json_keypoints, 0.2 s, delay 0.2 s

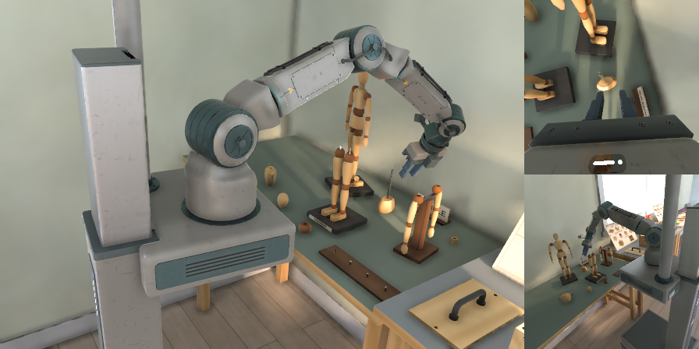R 709 137 147, 0 48 -87, 100 -2 -1, 28. Base. Camera -262 -812 703, 41 81 -41, 90 -44 4
{"arm": {"points": [708.8, 79.1, 252.0, 685.2, 137.8, 147.3, 733.3, 136.7, 146.9]}, "base": [0.0, 0.0, 0.000]}

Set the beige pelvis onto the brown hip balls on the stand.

{"arm": {"points": [723.5, 75.2, 197.5, 682.4, 138.5, 101.1, 729.2, 149.8, 100.6]}}
